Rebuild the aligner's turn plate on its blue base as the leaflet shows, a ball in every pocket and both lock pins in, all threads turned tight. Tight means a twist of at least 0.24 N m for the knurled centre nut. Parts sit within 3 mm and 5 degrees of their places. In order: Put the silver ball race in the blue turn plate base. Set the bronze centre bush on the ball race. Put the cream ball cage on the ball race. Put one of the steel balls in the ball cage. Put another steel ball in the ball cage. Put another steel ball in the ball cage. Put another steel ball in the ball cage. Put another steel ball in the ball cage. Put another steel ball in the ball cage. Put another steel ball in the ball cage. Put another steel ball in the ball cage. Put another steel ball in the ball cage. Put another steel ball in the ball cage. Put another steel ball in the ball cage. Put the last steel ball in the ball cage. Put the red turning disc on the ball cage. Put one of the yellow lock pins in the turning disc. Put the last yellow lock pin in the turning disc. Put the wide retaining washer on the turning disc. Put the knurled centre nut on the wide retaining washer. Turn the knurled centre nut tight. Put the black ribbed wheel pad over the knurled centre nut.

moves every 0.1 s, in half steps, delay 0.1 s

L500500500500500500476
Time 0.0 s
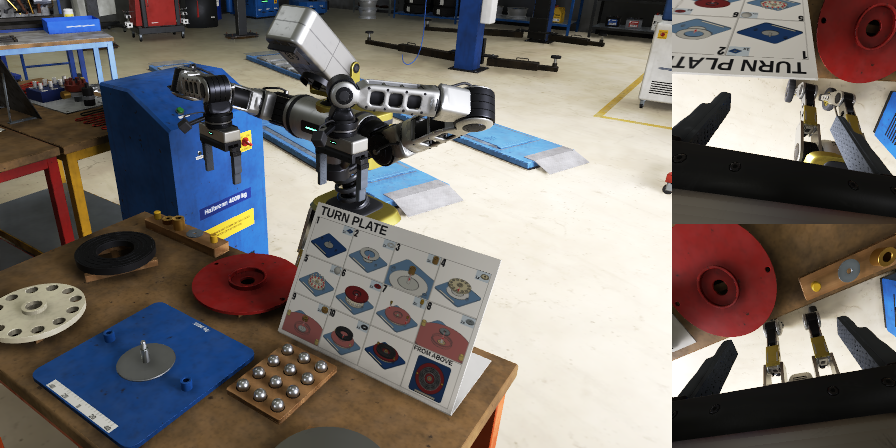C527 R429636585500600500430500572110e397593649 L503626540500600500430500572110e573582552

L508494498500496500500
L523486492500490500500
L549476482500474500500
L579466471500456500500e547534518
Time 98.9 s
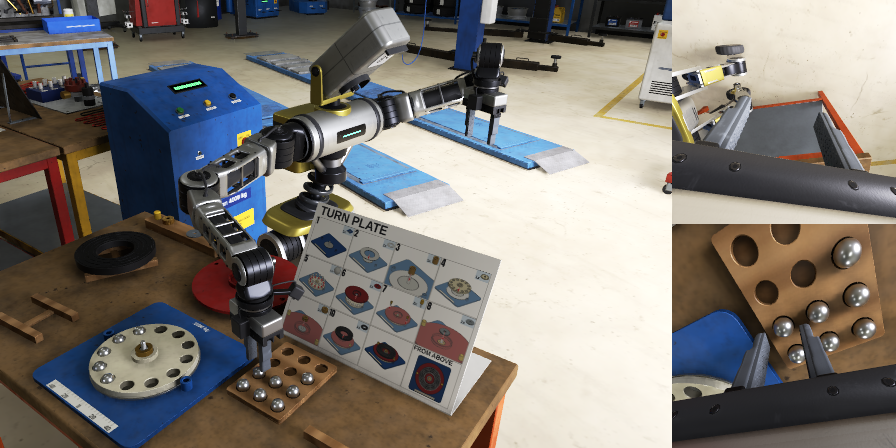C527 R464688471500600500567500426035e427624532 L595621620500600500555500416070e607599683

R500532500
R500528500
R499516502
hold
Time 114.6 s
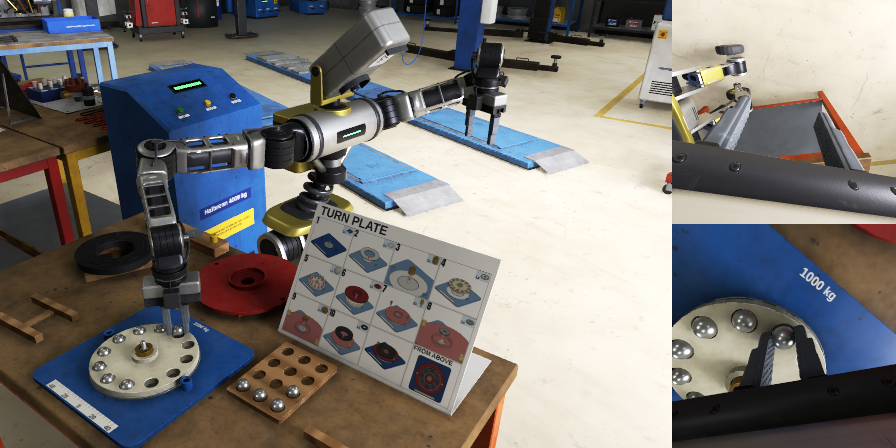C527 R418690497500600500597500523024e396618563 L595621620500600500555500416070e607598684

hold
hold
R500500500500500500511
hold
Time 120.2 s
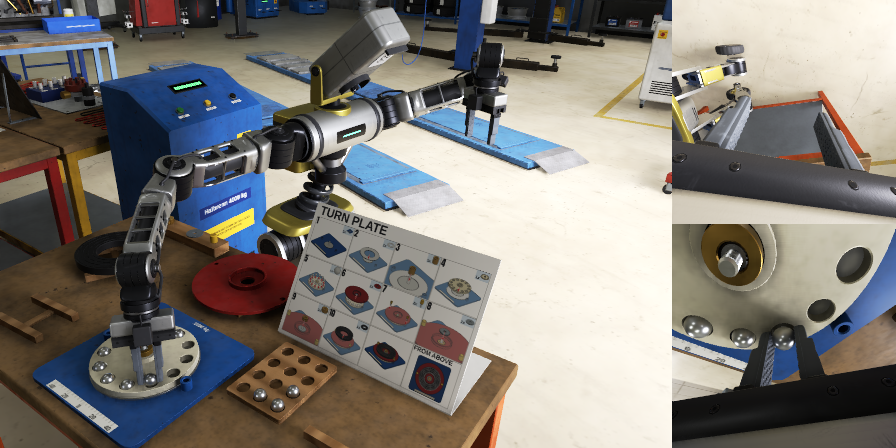C527 R414689459507596473596500528024e410621544 L595621620500600500555500416070e607598684

hold
hold
R500494500
R500480500
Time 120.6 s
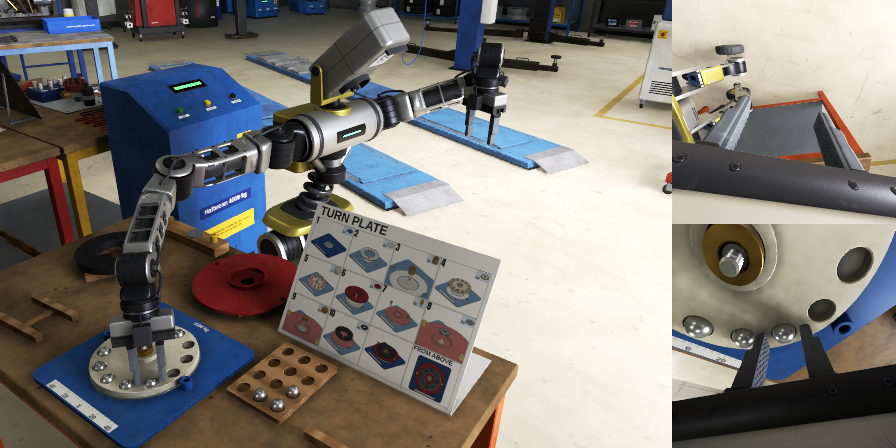C527 R414689459507596473596500528035e410621544 L595621620500600500555500416070e607598684

R516466500
R542458499503500499500
R574470499506502501500
R608494497508502502500
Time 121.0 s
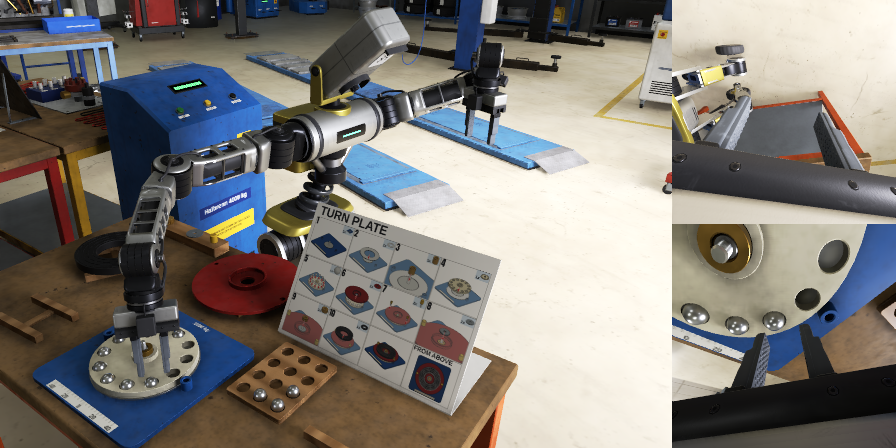C527 R418683459508596474596500528035e410620545 L595621620500600500555500416070e607598684

R628510497510502503500
R633514498510502503500
R632514499510502503500
R632514499511502501500e574508455
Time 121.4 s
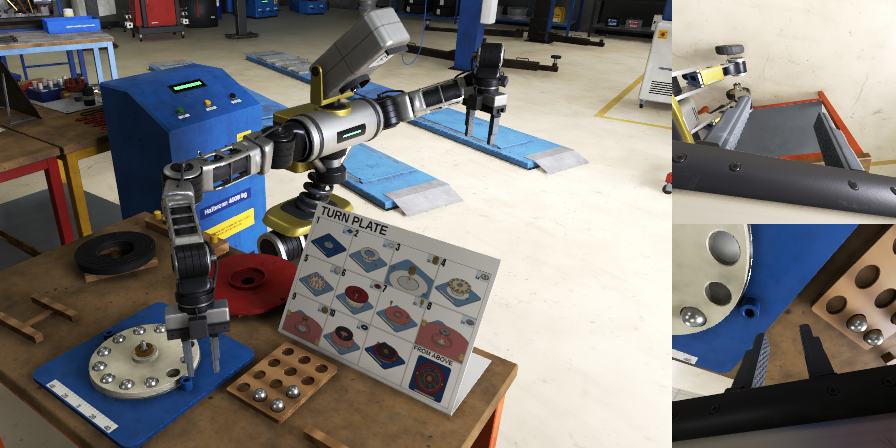C527 R444683458505598480596500526035e419622537 L595621620500600500555500416070e607598684

R630514498511502501500e584504458
R626510498508502502500
R604510500506502501500
R570506499504500500500
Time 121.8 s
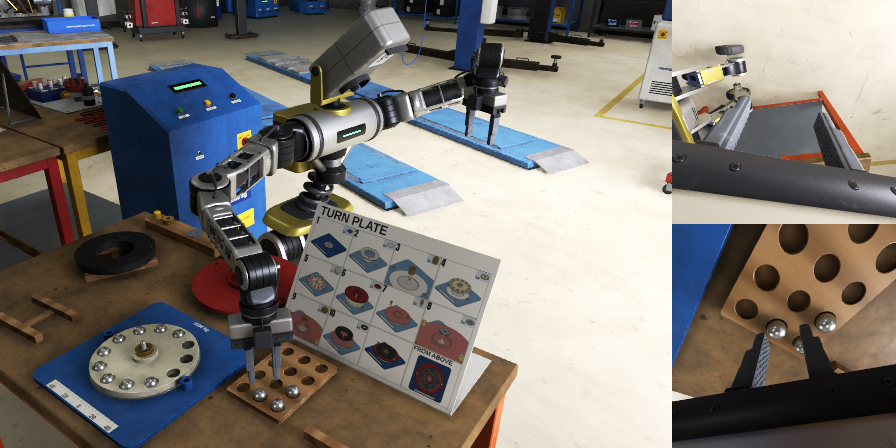C527 R472686458503599488597500525035e436624528 L595621620500600500555500416070e607598684

R537504500
R516502500500500500500
hold
hold
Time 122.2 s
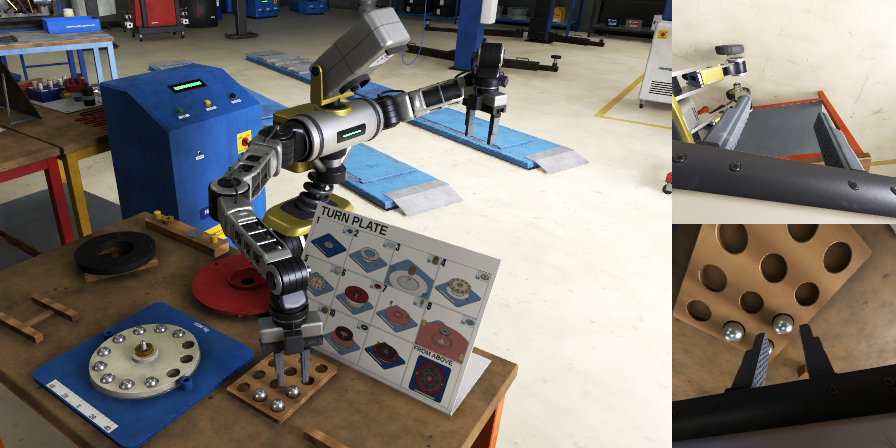C527 R482687458503599490597500524035e444625526 L595621620500600500555500416070e607598684

hold
R498514499
R498528499
R500532500
